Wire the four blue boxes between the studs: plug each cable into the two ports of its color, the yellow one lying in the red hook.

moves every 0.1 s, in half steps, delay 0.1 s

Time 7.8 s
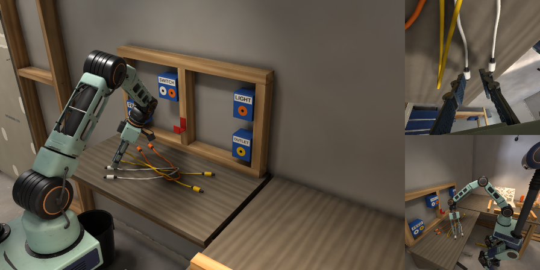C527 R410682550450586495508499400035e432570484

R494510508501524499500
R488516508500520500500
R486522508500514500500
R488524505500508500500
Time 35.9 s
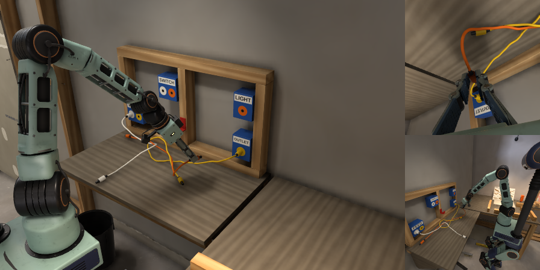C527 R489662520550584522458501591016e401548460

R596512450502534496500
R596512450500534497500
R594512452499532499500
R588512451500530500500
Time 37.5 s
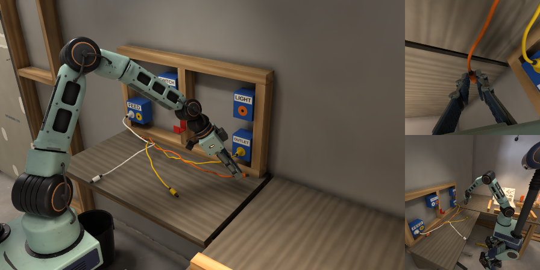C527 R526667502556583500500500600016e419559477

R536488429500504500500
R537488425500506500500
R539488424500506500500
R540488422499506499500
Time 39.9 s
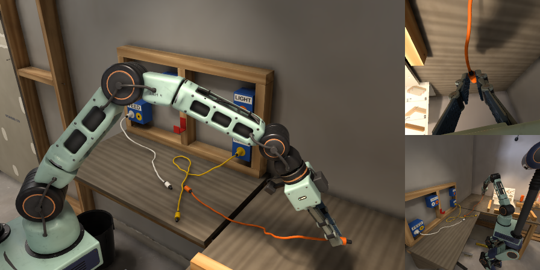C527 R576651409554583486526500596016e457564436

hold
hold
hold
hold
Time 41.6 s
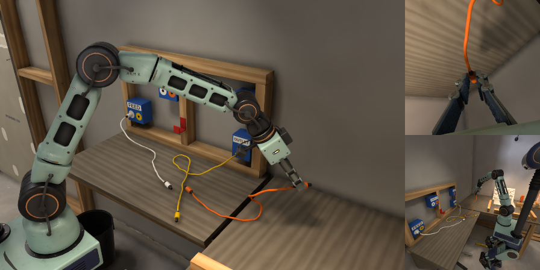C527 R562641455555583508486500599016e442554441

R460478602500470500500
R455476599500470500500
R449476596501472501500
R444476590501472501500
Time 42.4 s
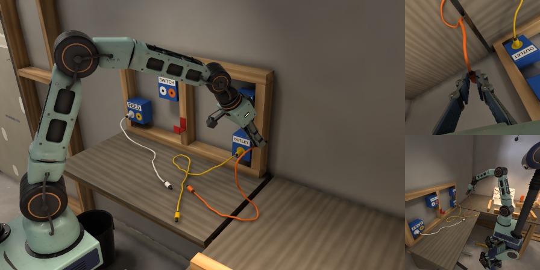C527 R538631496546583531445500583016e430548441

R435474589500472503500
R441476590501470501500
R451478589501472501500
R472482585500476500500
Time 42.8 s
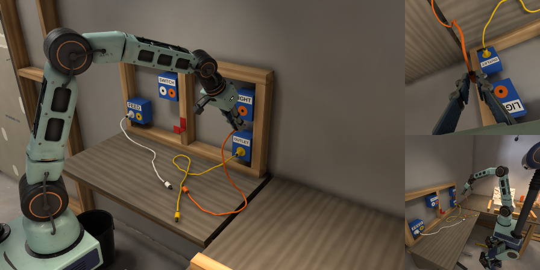C527 R524626515538583540428500570016e425547442

R494488576500480500500
R509494557501484501500
R518498538501490501500
R513500518
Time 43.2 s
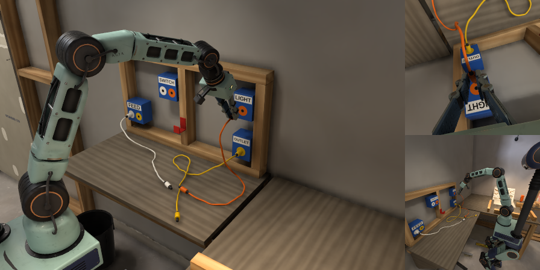C527 R523623530532584544419499559016e430550447

hold
hold
hold
hold
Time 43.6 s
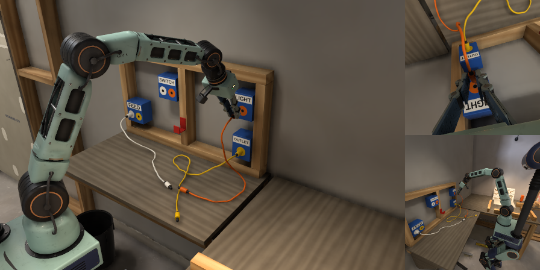C527 R524623531532584545419499559016e432551448

hold
R508498503500504497500
R517496506500508497500
R515498511501508499500
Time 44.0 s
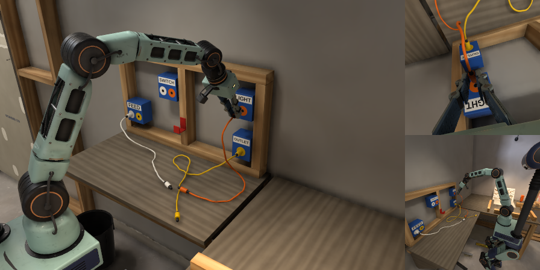C527 R526623532534583544421500561016e433551449

R512500510
R511498515
R512498516
R516500523
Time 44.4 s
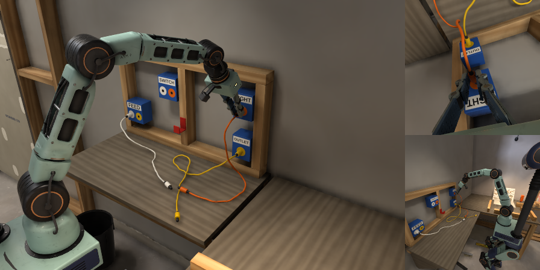C527 R528623533534583543422500562016e434552451

R520500533
R527500541
R521504529
R519500526
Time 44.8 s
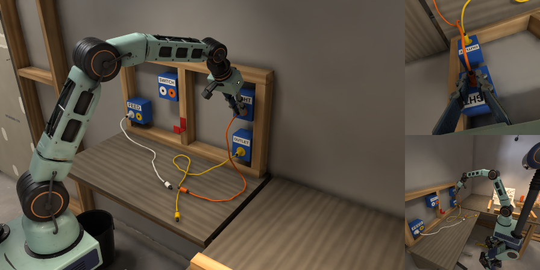C527 R529622537533584542421500562016e437555454

R519502526
hold
hold
R513502518
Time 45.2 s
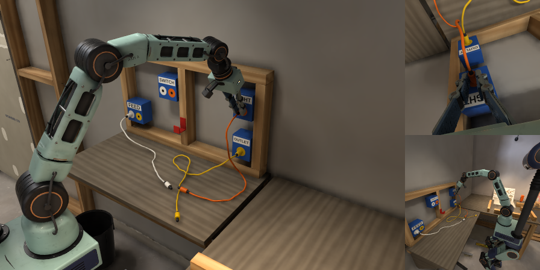C527 R529622537532585542421500562016e438556455

R511502509
R504502502
R502502496
R499502496
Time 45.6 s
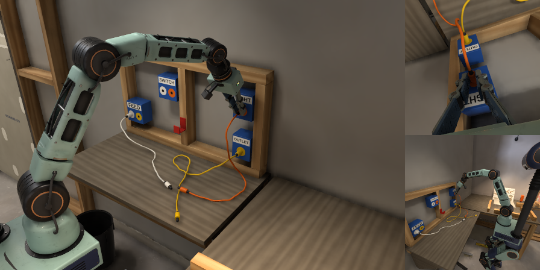C527 R529623537534583544421500562016e436554453

hold
hold
R502500496499500501519
hold
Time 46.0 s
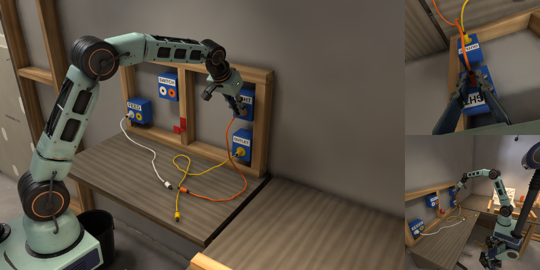C527 R529623537535583544422500562016e436554453

R500500497
hold
R496498498
R488486487500502500500
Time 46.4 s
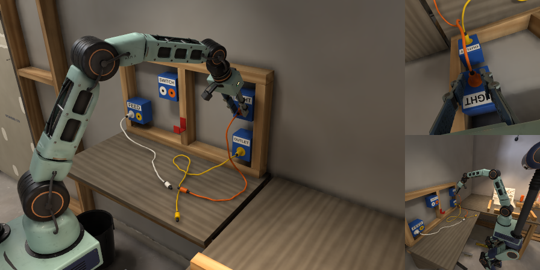C527 R529623536534583544422500562035e436554453

R476474473500506500500
R462480462500518500500
R454498458500528500500
R455512463500534500500
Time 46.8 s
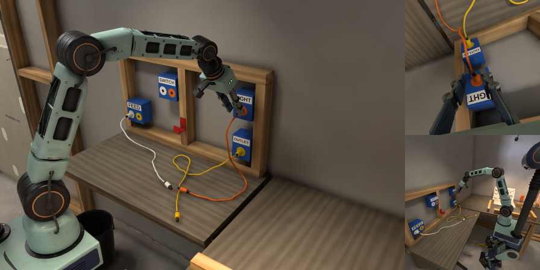C527 R523619529538583541428500569035e429550449

R460520469500536500500
R466526474499538501500
R466530477499538501500
R466532477499536501500
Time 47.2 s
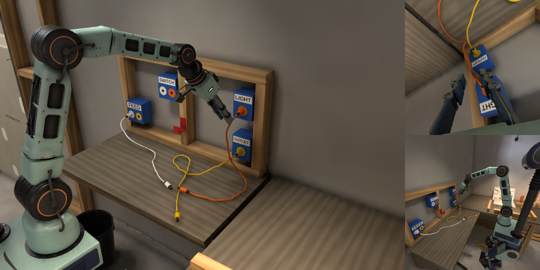C527 R515624523548583529449500586035e418546446

R467532476499536501500
R468532477500538500500
R467534479500538500500
R467532479500538503500
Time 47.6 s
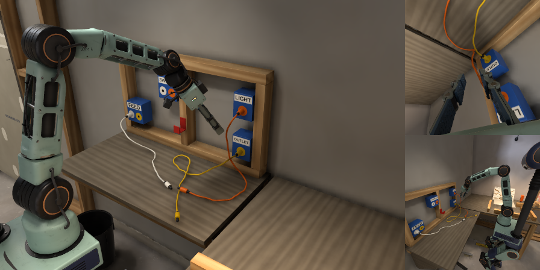C527 R508631517554583514475500597035e413545447

R468534477500538503500
R468534477500538500500
R468532477500538500500
R470532476501538501500
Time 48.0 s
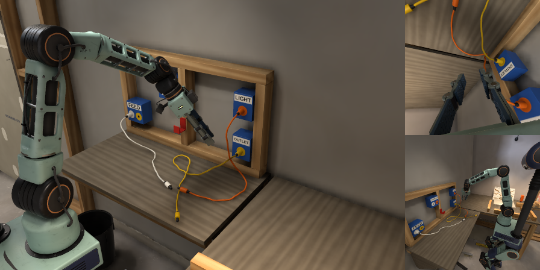C527 R500639511555583497507500600035e411546451

R471534478500538503500
R468534477499538501500
R470532479500536500500
R470532476500536500500
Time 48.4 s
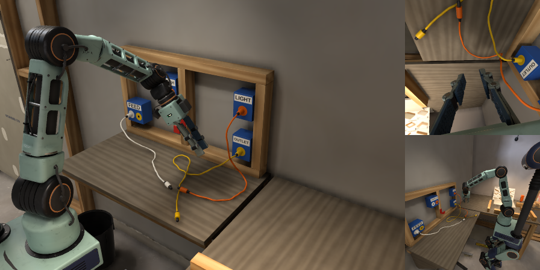C527 R494645507552583483531500595035e411547455

R470534476500538503500
R471534478500538503500
R473532476500536500500
R471532478500536500500
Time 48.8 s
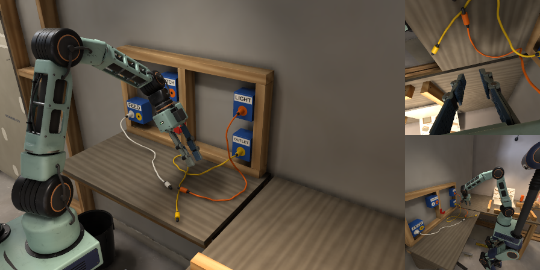C527 R487653501544584468559500581035e412550462

R471532478500536500500
R473534476501536501500
R474534475501536501500
R474534475500538500500
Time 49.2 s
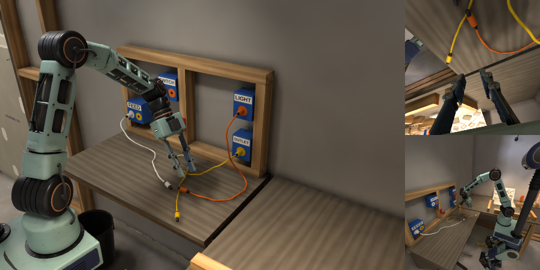C527 R482660496535584459577500564035e413552466

R476536476500538500500
R478538476501536501500
R481540477501536501500
R485542478500536500500
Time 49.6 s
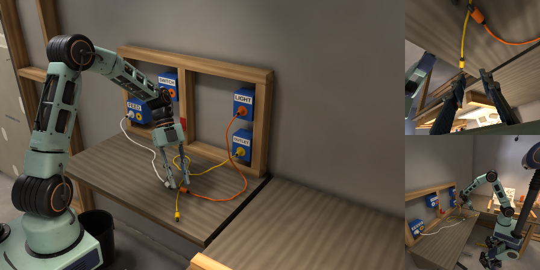C527 R476669490520584450593500537035e416556473

R490542480500534500500
R495540483501530501500
R498536486501526501500
R499532490500520500500
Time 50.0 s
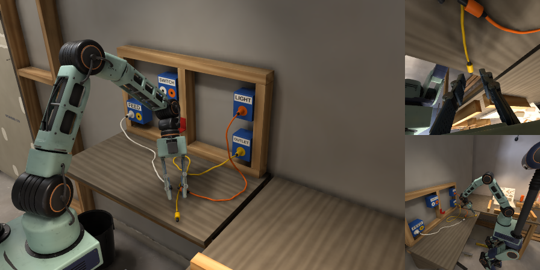C527 R475677486509584447599500516035e420560478

R500524494500514500500
R502512496
hold
hold
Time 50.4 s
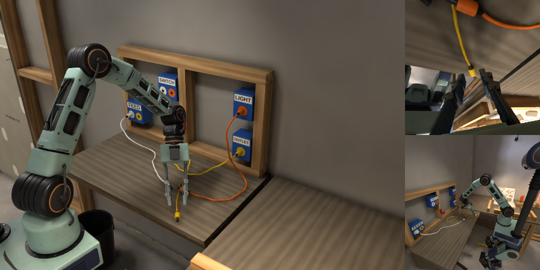C527 R475681485504584446600500507035e423563481

hold
R499514493
R499526484
R501530480500502500500
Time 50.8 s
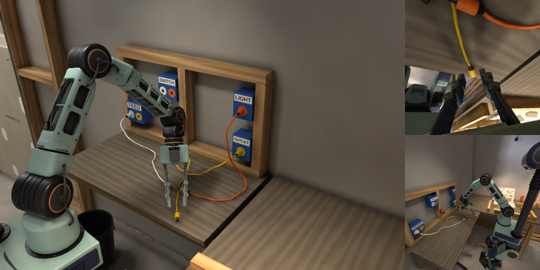C527 R475683484504584446600500508035e423564481

R499528482
R501522486
R500516489
R500508494
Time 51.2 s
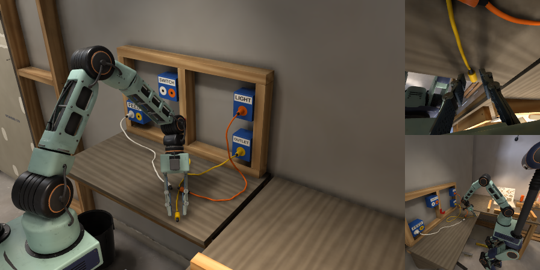C527 R475689480503584446600500507035e425565482

hold
R500500500
hold
R500500500500500500465
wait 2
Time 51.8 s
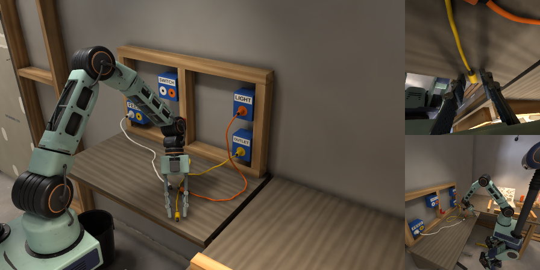C527 R475689480503584446600500507029e425566483

hold
hold
hold
R500496500500498500500
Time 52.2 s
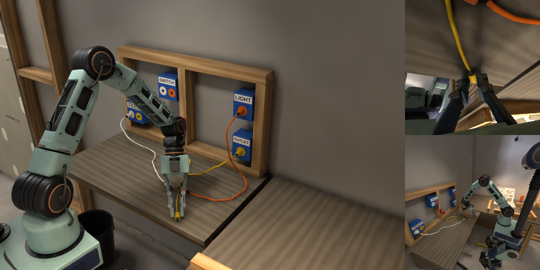C527 R475689480503584446600500507016e425566483

R500480500501492501500
R497460500500484503500
R497452500500474503500
R496452501500466506500
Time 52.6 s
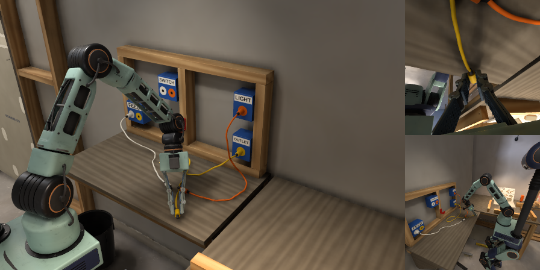C527 R475685480506585447599501513016e423562480

R496454504500464506500
R495456507500462506500
R495458510497462506500
R495458513497462506500
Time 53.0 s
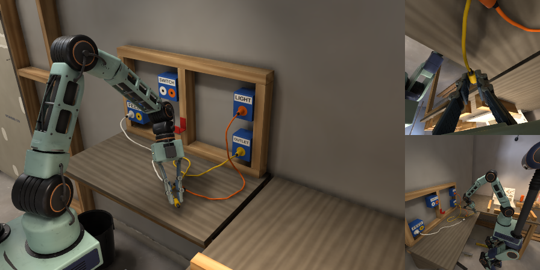C527 R474673481518585451590505543016e415554469

R494462517498462504500
R492464521498462504500
R492466527497462506500
R492470529497462506500
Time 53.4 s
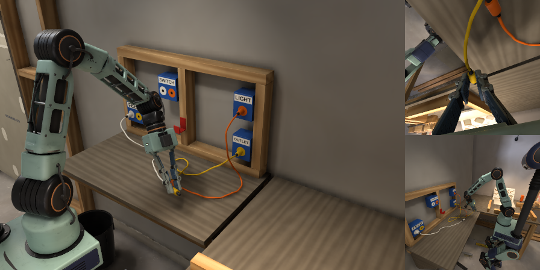C527 R473665485529585457574509567016e411549461

R492476532497462506500
R491478535497462506500
R491482538497464503500
R491486538497464503500
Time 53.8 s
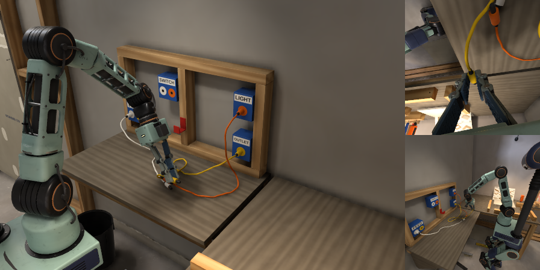C527 R471660491537585463554513583016e409547457

R491488538496462504500
R491490541496462504500
R491492541497462503500
R491492541497462503500
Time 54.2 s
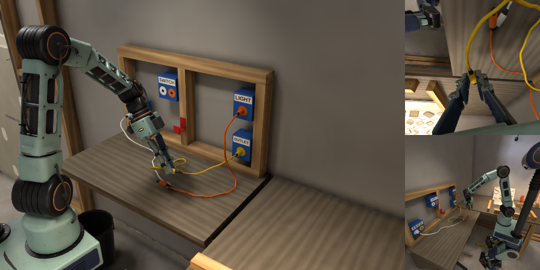C527 R468657501545585473525517595016e406546455

R491492538496460501500
R493492539496460501500
R491492538494462503500
R490492539494462503500
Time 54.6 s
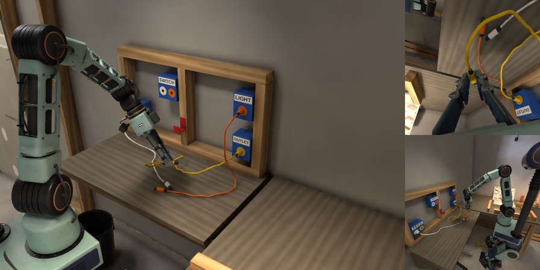C527 R467656508550585483499520598016e405546453

R493492539496462501500
R493492539497462500500
R493492539494462500500
R491492538494462500500
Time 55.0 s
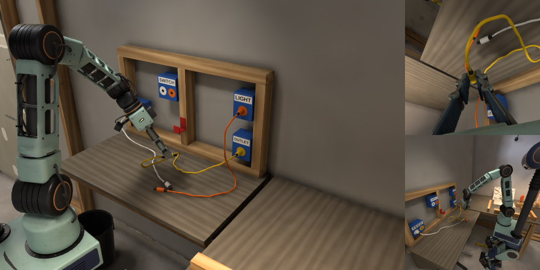C527 R465654517552585495471524593016e405545452

R493492539496462498500
R494490538496462498500
R494492538496462498500
R493492539496462498500
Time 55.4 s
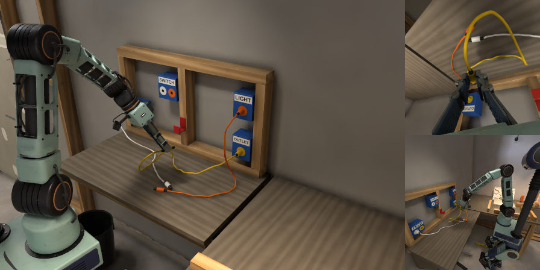C527 R463652525553585506446528579016e404545450

R493492539496462498500
R493490539496462498500
R494492538496462496500
R494492538496462496500
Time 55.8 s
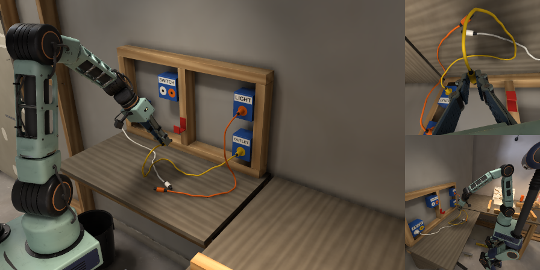C527 R461650534550585519426531559016e405545450

R496492539497462497500
R494490541497462497500
R496492539497462497500
R494492541497462494500
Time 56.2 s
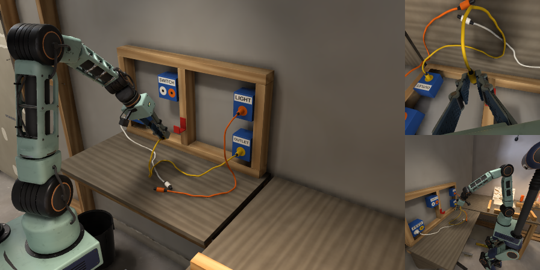C527 R459648543545584532412535532016e406545450

R496492539497462494500
R494492541499462496500
R497492538499462496500
R497492538497462494500
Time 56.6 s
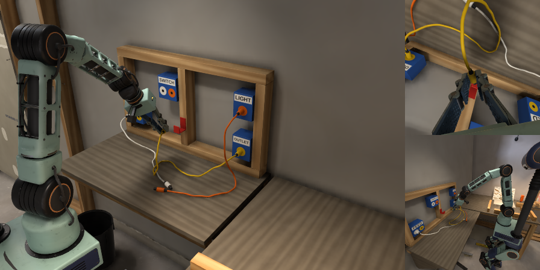C527 R458647551538583541408538508016e407545450

R497492541500462494500
R497494538500464494500
R499496523500476497500
hold
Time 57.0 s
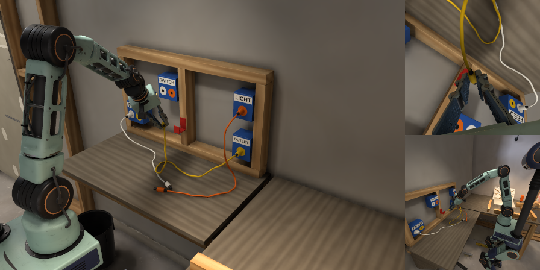C527 R457645560529582550411542482016e412546452

R500498500
hold
R500500503499498499500
R501498518500484497500
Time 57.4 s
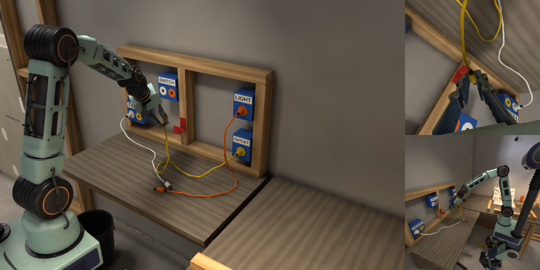C527 R457645561527582551412542479016e413546452

R501496534499470496500
R507496540500464494500
R507494543502462496500
R508496541502460496500
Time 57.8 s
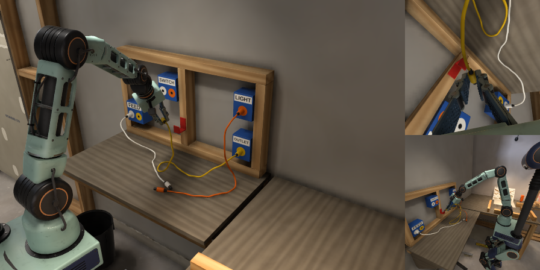C527 R457644568518581556420545460016e422549455

R512498540503460494500
R518502540503462494500
R524504541503462494500
R529510544504462496500
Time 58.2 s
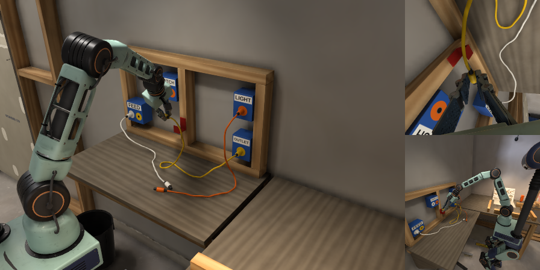C527 R460644576505580559435548441016e433554457

R531520545504464496500
R518544543503474497500
R501566537503486497500
R486564526
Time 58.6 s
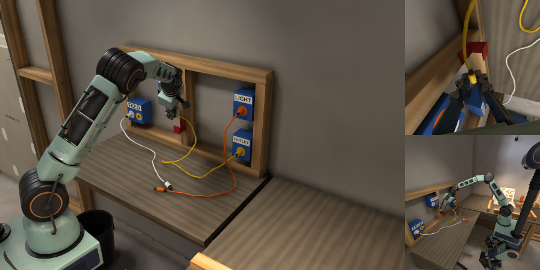C527 R465649586492579561453550428016e449566463

R485550514
R491528505
hold
hold
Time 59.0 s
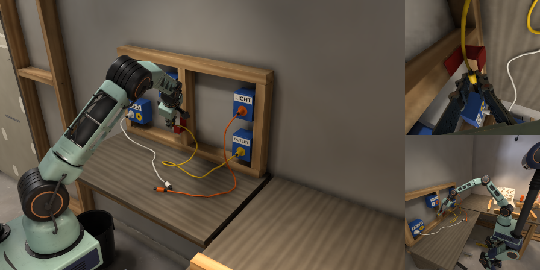C527 R463660590491578561455552428016e452571467

hold
hold
hold
R481504509497506503500
R462510518496516504500
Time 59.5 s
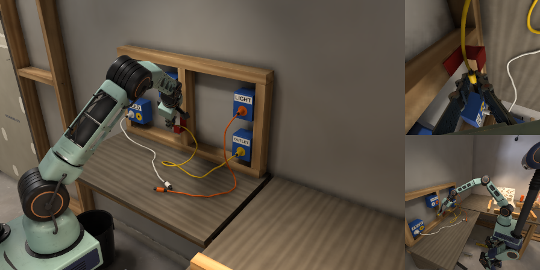C527 R463660590491578561455552427016e452571467

R445514529493524504500
R434516531493530507500
R437512528493532507500
R444508522494534508500
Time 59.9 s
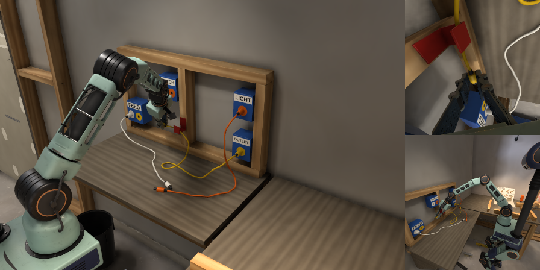C527 R452662595497581558441546434016e440568476

R454502515494534508500
R461502511495534510500
R466500510495536510500
R468500510495536510500
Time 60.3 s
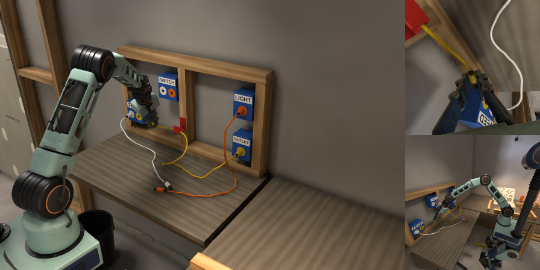C527 R441664598506584554423539449016e423565483

R467500509497534511500
R469500507498534513500
R469500507500534511500
R470498509498534510500
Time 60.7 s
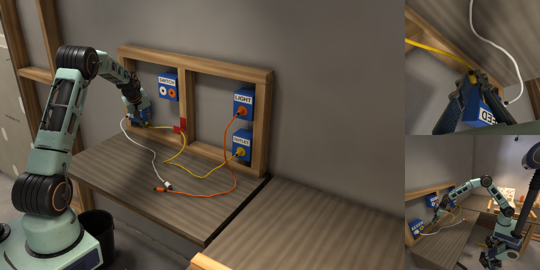C527 R433664600513586548408529473016e410566488

R470498511500534511500
R470498511500536511500
R470500511502536511500
R470500514502534511500
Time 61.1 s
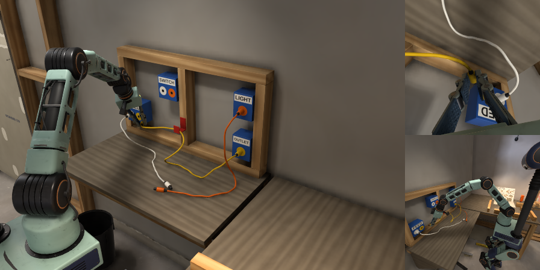C527 R428663602518588544403522495016e403568491

R473498514504534510500
R474498516504534510500
R472498517505534512500
R474498519505534512500
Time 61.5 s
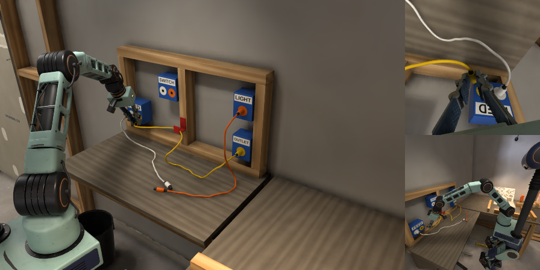C527 R421663605522589541403514521016e395571494

R475498520505534509500
R477498519505532509500
R481498518507528507500
R485498514507524507500
